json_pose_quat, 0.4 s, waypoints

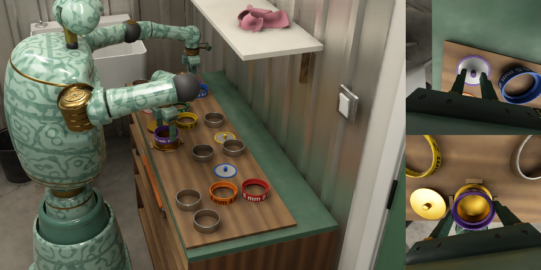R 386 3 64, 0 -1 -100, 26 -96 1, 89. L 614 470 35, -2 0 -100, 2 -100 0, 31. Base. Camera 76 -1545 1076, 23 80 -55, 96 -28 0
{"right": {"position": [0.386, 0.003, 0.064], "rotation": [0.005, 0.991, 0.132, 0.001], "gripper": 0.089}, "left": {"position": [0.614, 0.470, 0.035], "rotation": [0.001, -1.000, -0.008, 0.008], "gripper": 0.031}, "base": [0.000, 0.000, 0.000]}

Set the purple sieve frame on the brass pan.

{"right": {"position": [0.387, 0.003, 0.059], "rotation": [0.004, 0.991, 0.133, 0.001], "gripper": 0.078}, "left": {"position": [0.614, 0.470, 0.030], "rotation": [0.001, -1.000, -0.008, 0.007]}, "base": [0.000, 0.000, 0.001]}
